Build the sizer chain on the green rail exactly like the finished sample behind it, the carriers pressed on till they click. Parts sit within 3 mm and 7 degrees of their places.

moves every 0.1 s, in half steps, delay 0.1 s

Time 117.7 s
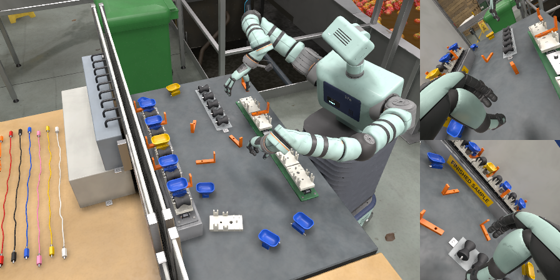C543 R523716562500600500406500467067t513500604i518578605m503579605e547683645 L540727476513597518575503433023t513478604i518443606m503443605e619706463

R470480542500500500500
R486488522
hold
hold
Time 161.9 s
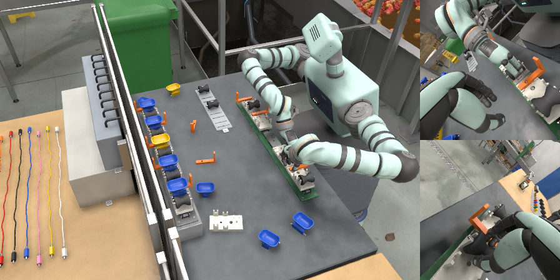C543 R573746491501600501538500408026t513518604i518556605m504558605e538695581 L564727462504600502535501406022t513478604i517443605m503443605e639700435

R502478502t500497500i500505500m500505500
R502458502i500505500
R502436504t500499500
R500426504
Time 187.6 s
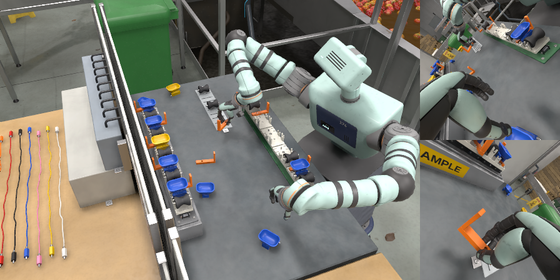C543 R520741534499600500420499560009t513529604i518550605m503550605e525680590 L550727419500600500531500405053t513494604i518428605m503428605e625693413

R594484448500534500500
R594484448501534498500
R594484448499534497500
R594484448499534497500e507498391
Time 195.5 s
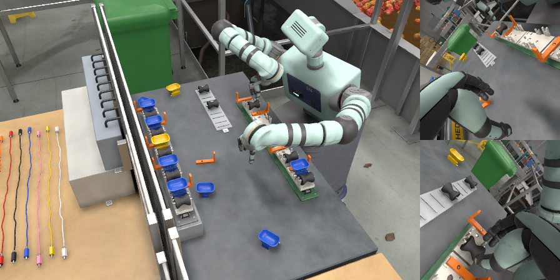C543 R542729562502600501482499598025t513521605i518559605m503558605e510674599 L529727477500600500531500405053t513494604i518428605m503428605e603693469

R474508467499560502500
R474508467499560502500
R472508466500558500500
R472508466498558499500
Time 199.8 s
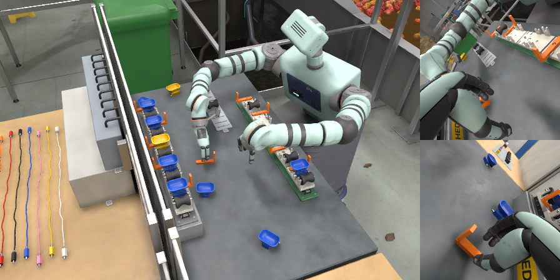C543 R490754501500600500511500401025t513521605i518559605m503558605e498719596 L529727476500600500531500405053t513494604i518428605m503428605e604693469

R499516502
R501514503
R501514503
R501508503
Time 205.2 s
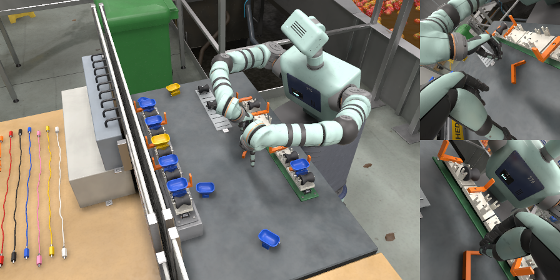C543 R531741522500600500582500558000t512537604i518545605m503542605e511698579 L529727476500600500531500405059t513510603i513413605m505463566e604693469

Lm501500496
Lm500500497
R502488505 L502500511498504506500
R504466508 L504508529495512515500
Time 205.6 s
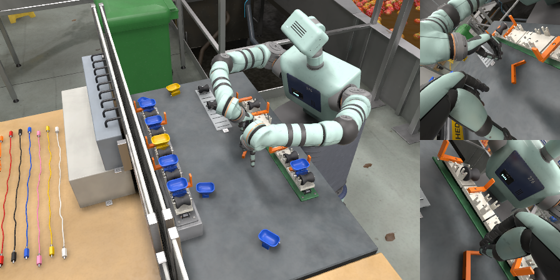C543 R531740522500600500582500558000t512537604i518545605m503542605e511697579 L529728477498600499529500404059t513510603i513413605m505463563e604693469

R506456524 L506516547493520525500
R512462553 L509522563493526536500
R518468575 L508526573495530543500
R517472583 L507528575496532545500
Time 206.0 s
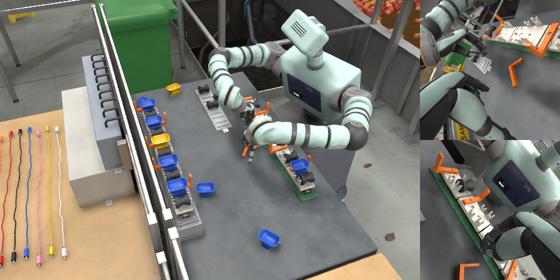C543 R533732532500600499582501558000t512537604i518545605m503542605e506694587 L529733489473596497511500401059t513510603i513413605m505463563e613697464

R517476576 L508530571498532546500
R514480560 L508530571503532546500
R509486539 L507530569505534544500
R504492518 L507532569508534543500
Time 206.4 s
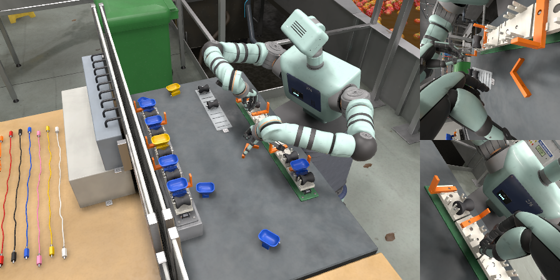C543 R535728545500600499582501558000t512537604i518545605m503542605e501693598 L530739505443582507487500401059t513510603i513413605m505463563e619706460

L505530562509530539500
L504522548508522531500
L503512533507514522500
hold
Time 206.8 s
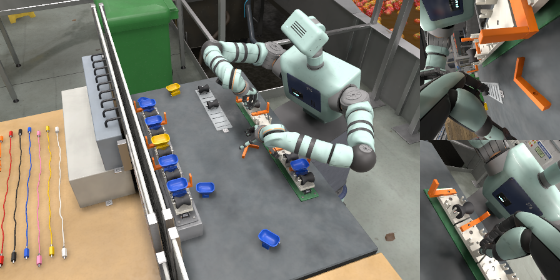C543 R535728545500600500582500558000t512537604i518545605m503542605e501693598 L530744516428565523470500405059t513510603i513413605m505463563e620716459

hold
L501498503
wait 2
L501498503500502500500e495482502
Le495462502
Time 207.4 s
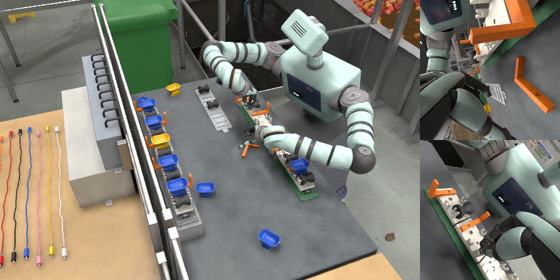C543 R535728545500600500582500558000t512537604i518545605m503542605e501693598 L530744516427564524469500405059t513510603i513413605m505463563e620715459

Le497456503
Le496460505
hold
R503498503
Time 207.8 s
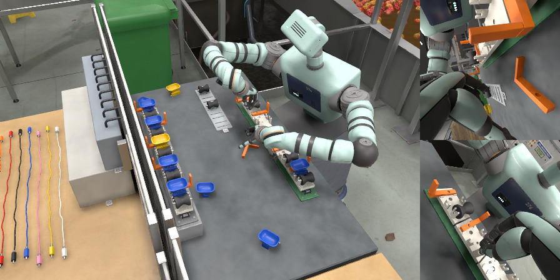C543 R535727545500600500582500558000t512537604i518545605m503542605e501693598 L530744516427564524468500405059t513510603i513413605m505463563e620707460

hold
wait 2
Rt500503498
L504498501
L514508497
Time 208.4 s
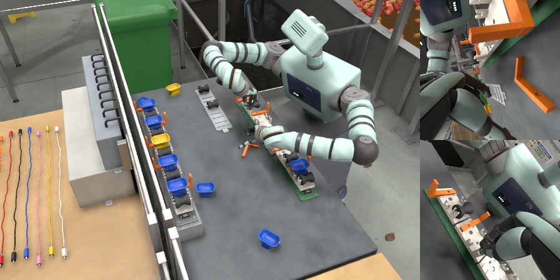C543 R536728545500600500582500558000t512537604i518545605m503542605e501693598 L530745516427564524468500405059t513510603i513413605m505463563e620707460

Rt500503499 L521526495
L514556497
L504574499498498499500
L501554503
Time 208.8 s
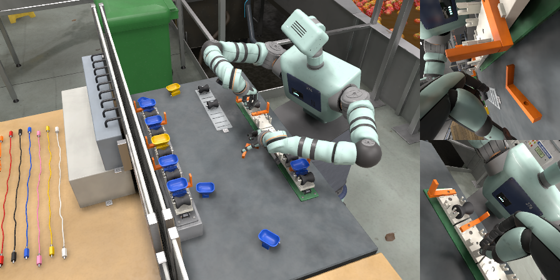C543 R536727545500600500582500558000t512536604i518544605m503542605e501693598 L533754515427564524469500405059t513510603i513413605m505463563e622712459

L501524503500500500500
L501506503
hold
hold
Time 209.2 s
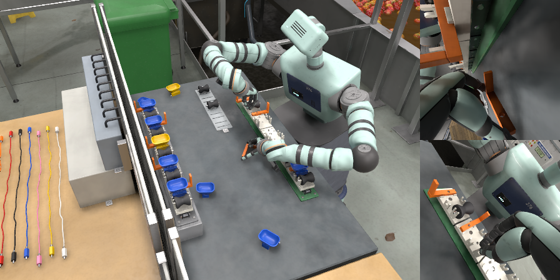C543 R536727545500600500582500558000t512536604i518544605m503542605e501693598 L533760515427564524469500405059t513510603i513413605m505463563e622714459

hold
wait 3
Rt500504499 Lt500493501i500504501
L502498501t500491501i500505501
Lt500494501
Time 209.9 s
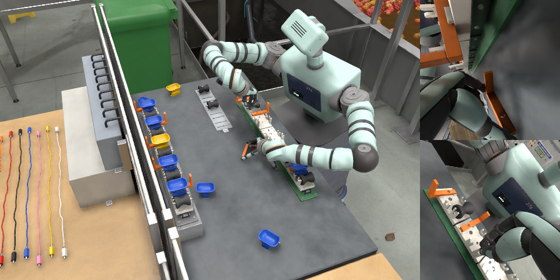C543 R536728545500600500582500558000t512537604i518544605m503542605e501693598 L533760515427564524469500405054t513507604i513417606m505463563e622714459

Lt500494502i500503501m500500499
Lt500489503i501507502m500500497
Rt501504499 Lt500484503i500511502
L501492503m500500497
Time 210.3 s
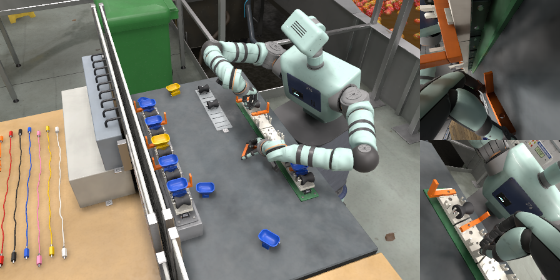C543 R536728545500600500582500558000t512537604i518544605m503542605e501693598 L533760515427564524469500405052t512506605i513418606m505463560e622714458

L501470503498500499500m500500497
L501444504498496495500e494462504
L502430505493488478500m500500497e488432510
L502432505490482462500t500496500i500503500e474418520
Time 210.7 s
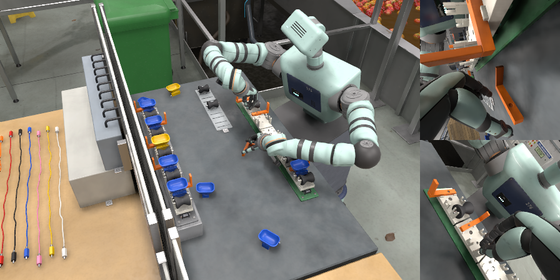C543 R536728545500600500582500558000t512537604i518545605m503542605e501693598 L533748515434573517475500403034t513492607i513428608m505463557e622705459

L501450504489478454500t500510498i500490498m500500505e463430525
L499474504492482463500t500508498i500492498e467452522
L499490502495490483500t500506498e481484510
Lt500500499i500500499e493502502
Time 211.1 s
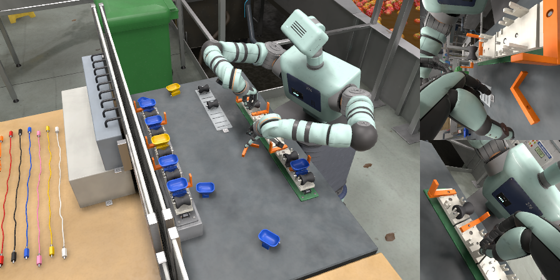C543 R535728545500600500582500558000t512537604i518545605m503542605e501693598 L533744515449586507485499401044t513499605i512421606m505463562e617694463

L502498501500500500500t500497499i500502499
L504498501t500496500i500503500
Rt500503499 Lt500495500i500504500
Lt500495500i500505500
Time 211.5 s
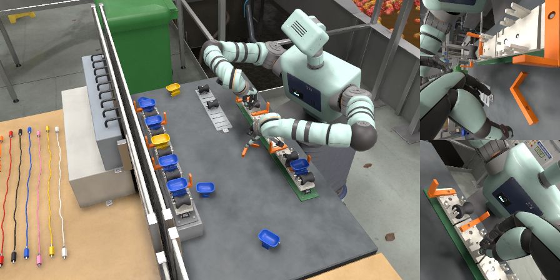C543 R536728545500600500582500558000t512537604i518545605m503542605e501693598 L534744515450586507485500401039t513495604i513424606m505463562e617694463

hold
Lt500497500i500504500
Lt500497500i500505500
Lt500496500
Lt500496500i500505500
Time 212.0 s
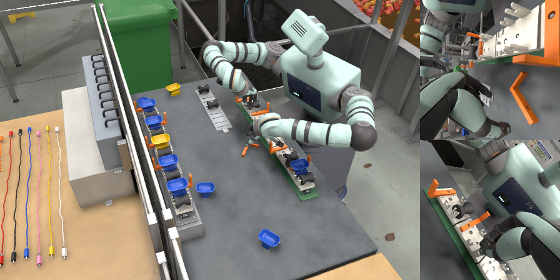C543 R536728545500600500582500558000t512537604i518544605m503542605e501693598 L533744515450586507485500401031t513491604i513431605m505463562e617694463

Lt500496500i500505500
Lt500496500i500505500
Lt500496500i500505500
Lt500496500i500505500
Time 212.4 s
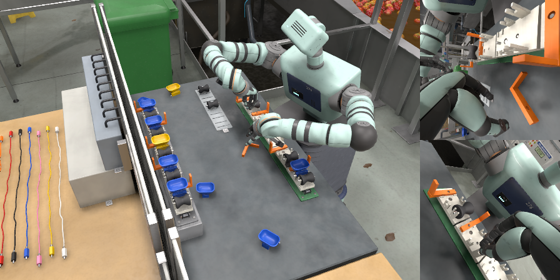C543 R536728545500600500582500558000t512537604i518544605m503542605e501693598 L533744515450586507485500401023t513486604i513436605m505463562e617695463

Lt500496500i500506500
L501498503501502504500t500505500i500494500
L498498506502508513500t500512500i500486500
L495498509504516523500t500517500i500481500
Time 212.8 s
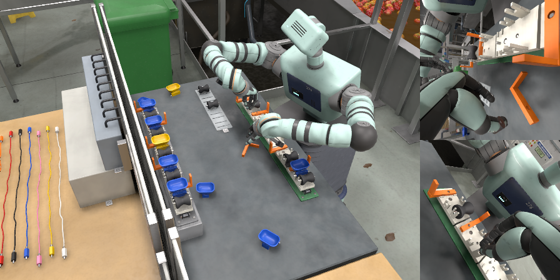C543 R536728545500600500582500558000t512537604i518544605m503542605e501693598 L533744515447585508484500401023t513485604i513437606m505463562e617696463

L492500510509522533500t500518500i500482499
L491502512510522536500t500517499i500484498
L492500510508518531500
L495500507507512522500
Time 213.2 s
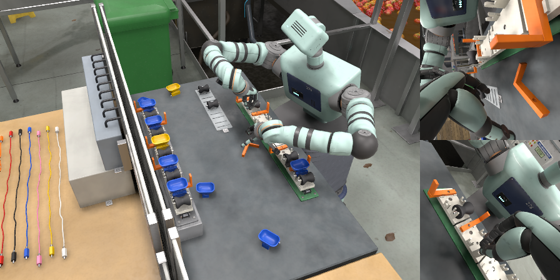C543 R536728545500600500582500558000t512537604i518544605m503542605e501693598 L531744517432570522469500405056t513507604i513413605m505463562e619705460

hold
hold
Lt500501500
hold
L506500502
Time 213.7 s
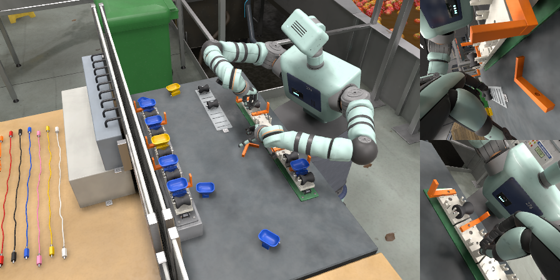C543 R536728545500600500582500558000t512537604i518544605m503542605e501693598 L530744518428564526466500406061t513511603i513411604m505463562e619707460

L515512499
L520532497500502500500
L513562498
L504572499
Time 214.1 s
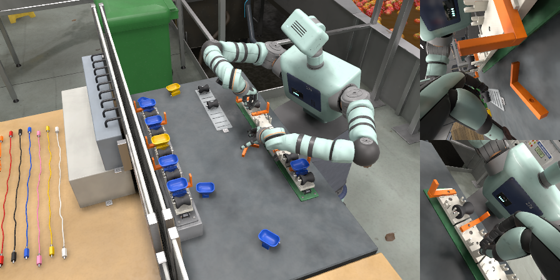C543 R536727545500600500582500558000t512537604i518544605m503542605e501693598 L533750517428564527465500406061t513511603i513411604m505463562e621711459

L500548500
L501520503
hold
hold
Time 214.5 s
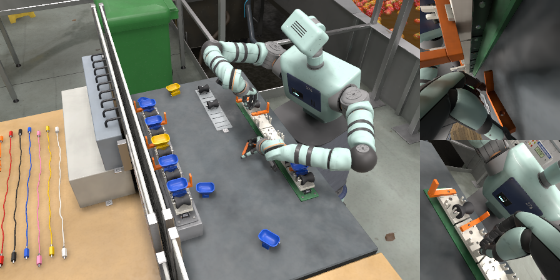C543 R536728545500600500582500558000t512537604i518544605m503542605e501693598 L533760517428564527465500406061t513511603i513411604m505463562e621715459

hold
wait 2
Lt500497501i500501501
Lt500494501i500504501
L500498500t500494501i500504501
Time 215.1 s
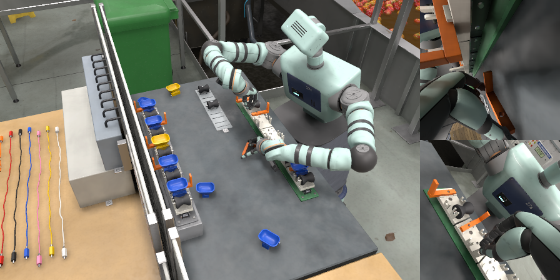C543 R536728545500600500582500558000t512537604i518544605m503542605e501693598 L533760517428564527465500406055t513506604i513414605m505463562e621715459

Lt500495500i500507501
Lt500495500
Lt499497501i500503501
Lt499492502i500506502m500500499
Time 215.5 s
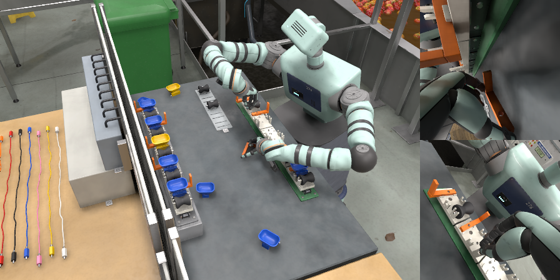C543 R536728545500600500582500558000t512537604i518544605m503542605e501693598 L533760517428564527465500406051t513504604i512417605m505463562e621715459

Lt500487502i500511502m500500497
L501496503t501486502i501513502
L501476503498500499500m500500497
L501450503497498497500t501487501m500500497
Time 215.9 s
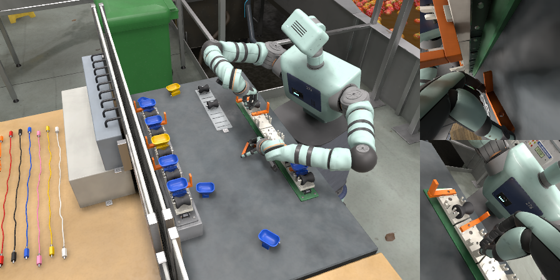C543 R535728545500600500582500558000t512537604i518544605m503542605e501693598 L533757517429565526465500406049t513503605i513419606m505463559e621714459

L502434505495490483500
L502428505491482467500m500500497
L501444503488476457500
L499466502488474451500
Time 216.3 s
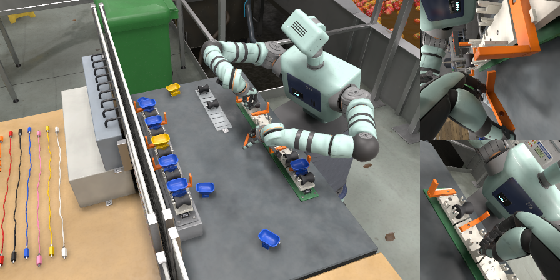C543 R536727545500600500582500558000t512537604i518544605m503542605e501693598 L534745517445583512479500402049t513503605i513419606m505463555e618699462

L497482501491474450500m500500498
L498490499493474449500
L498494499496472447500
L498494499498472448500m500499499e450474531
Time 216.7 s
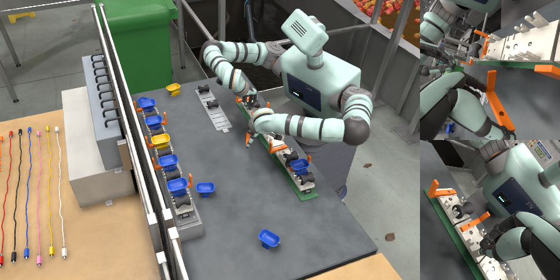C543 R535728545500600500582500558000t512537604i518544605m503542605e501693598 L534744516481598500500500400049t513503605i513419606m505463554e609690468

L499496497499474449500
L501496498503474450500
L501500498508472450500
L498500495510474450500
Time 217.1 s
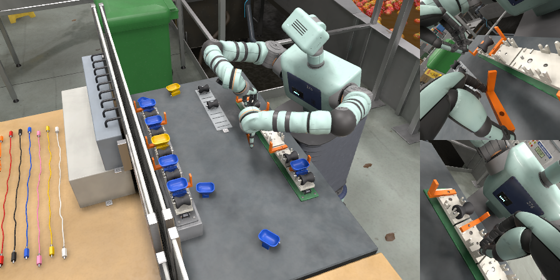C543 R536728545500600500582500558000t512537604i518544605m503542605e501693599 L535744515515599503518500402049t513503605i513419606m505462553e600688474

L498500493511474451500
L500504494513474452500
L502522494515474452500
L502542494518474456500
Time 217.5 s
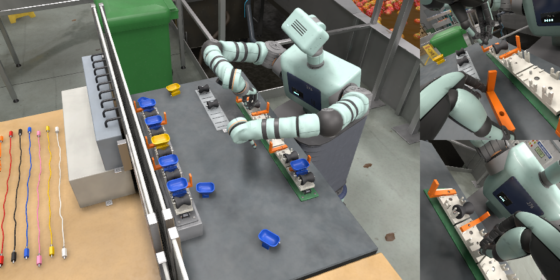C543 R535728545500600500582500558000t512537604i518544605m503542605e501693599 L535747514551583522540500408049t513503605i513419606m505462553e592694477

L503552497513482471500
L504550499505492487500
L504530501
hold
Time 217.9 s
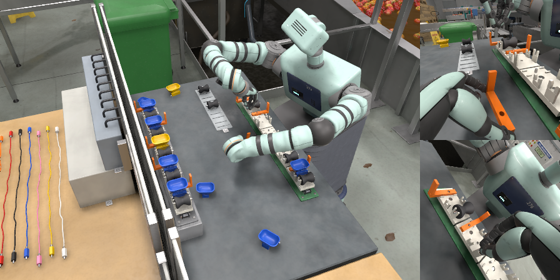C543 R535728545500600500582500558000t512537604i518544605m503542605e501693599 L536756513558576529545499411049t513502605i513419606m505462553e589702477

hold
hold
L502498501
Lt501487501i499511501
hold
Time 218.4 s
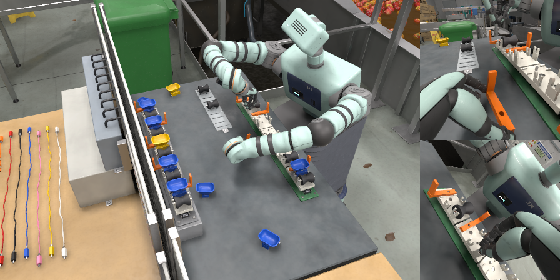C543 R535728545500600500582500558000t512537604i518544605m503542605e501693599 L536756513558576529545499411049t513502605i512419606m505462553e589702477

hold
L502496501
Ri500498500
hold
Ri500498499 L504498501
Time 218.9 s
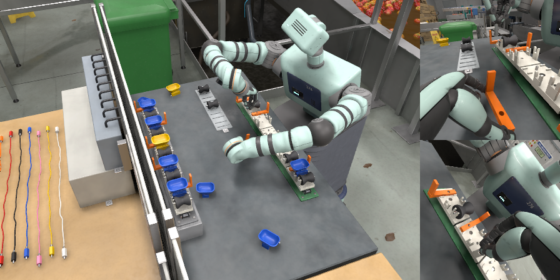C543 R535728545500600500582500558000t512537604i518545606m503542605e501693599 L536756513558577529545499411049t513502605i512418605m505462553e589702477

L504498501503500497500
L502498501508500490500
L499500502511500483500
L499500502511500481500
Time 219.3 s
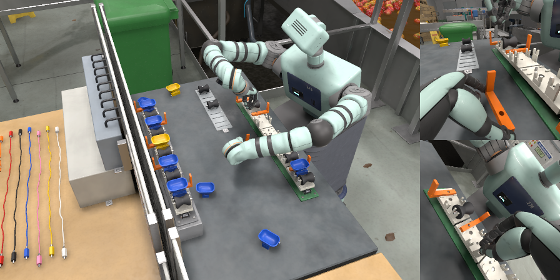C543 R536728545500600500582500558000t512537604i518545605m503542605e501693599 L536756513562572531545500411049t513502605i512418605m505462553e586705479

L500498500510500484500
L502498501505500491500
hold
hold
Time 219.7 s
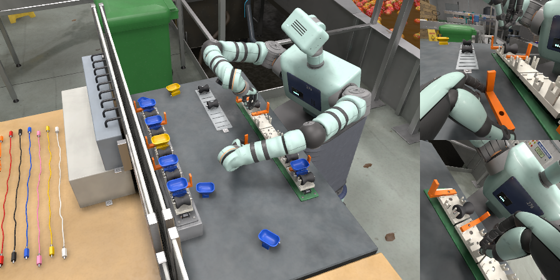C543 R535728545500600500582500558000t512537604i518545605m503542605e501693599 L535756513568564535545501411049t513502605i512418605m505462553e584708481

Lt499488501i501512502
Ri499497500
hold
Rt501504499i500497499 L505496504
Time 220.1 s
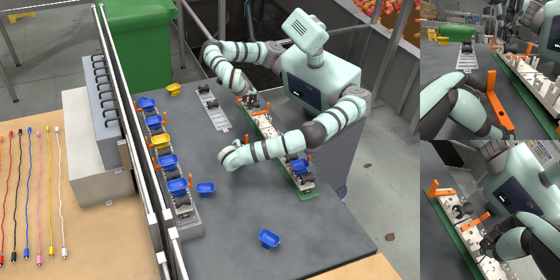C543 R535728545500600500582500558000t512537604i518545606m503542605e501693599 L535756513568564535545501411049t513502605i512418606m505462553e584708481

hold
hold
hold
L502502501499500497500
